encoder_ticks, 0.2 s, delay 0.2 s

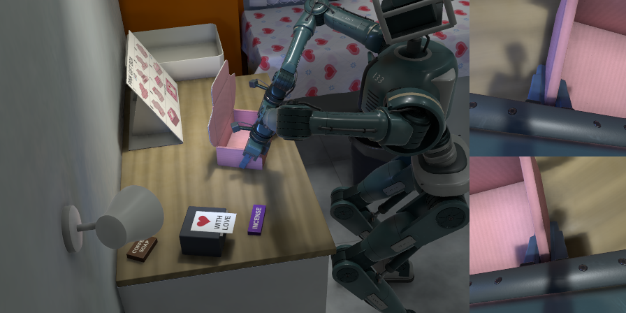R joints 105 35 -125 112 -120 59 93, 504 -154 22, 47 -4 -88, -7 -100 0, 9. L joints 105 21 -125 102 -112 54 88, 520 71 20, 45 -4 -89, -8 -100 0, 9. Torso joints 275. Base. Camera 261 1434 1102, 16 -78 -60, -99 -16 -7
3241,2446,631,3319,683,2721,3106,9,3245,2284,630,3211,771,2657,3047,9,275,0,0,2048

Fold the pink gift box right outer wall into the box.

3240,2445,631,3320,679,2721,3111,0,3244,2285,631,3211,773,2653,3045,0,275,1,11,2031
